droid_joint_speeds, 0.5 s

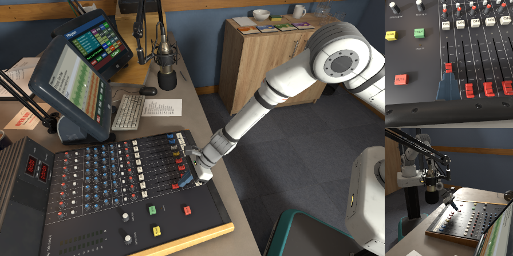R joints -20 55 99 -64 -22 -143, 661 297 799, 40 50 -76, 78 -62 0, 0. Torso joints 520. Camera 407 627 1483, 38 -60 -70, -84 -54 0

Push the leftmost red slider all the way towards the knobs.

[-0.09, 0.12, -0.35, -0.48, 0.12, 0.60, 0.98, 0.000]
